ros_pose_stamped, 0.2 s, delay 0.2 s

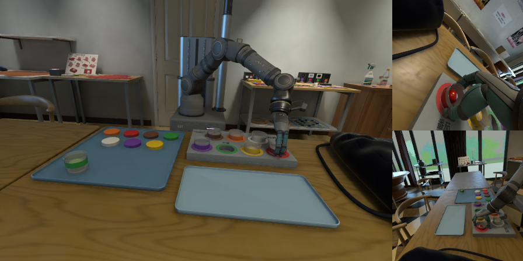R 513 330 39, 0 -1 -100, 97 -24 0, 46, tips 13 10 105, 20 69 106, 6 69 105. Base. Camera 1076 102 299, -93 -6 -36, -9 100 4
pose: {position: {x: 0.5127, y: 0.3302, z: 0.0392}, orientation: {x: 0.788, y: 0.616, z: -0.004, w: 0.001}}
gripper: {position: 0.0460}
thumb: {thumb_x: 0.0130, thumb_y: 0.0101, thumb_z: 0.1046}
index: {index_x: 0.0202, index_y: 0.0687, index_z: 0.1056}
middle: {middle_x: 0.0058, middle_y: 0.0687, middle_z: 0.1054}
base: {forward: 0.0000, left: 0.0000, turn_left: 0.000}

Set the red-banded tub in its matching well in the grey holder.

pose: {position: {x: 0.5129, y: 0.3302, z: 0.0495}, orientation: {x: 0.795, y: 0.606, z: -0.004, w: 0.002}}
gripper: {position: 0.0521}
thumb: {thumb_x: 0.0129, thumb_y: 0.0064, thumb_z: 0.1046}
index: {index_x: 0.0203, index_y: 0.0712, index_z: 0.1059}
middle: {middle_x: 0.0058, middle_y: 0.0721, middle_z: 0.1054}
base: {forward: 0.0000, left: 0.0001, turn_left: 0.000}
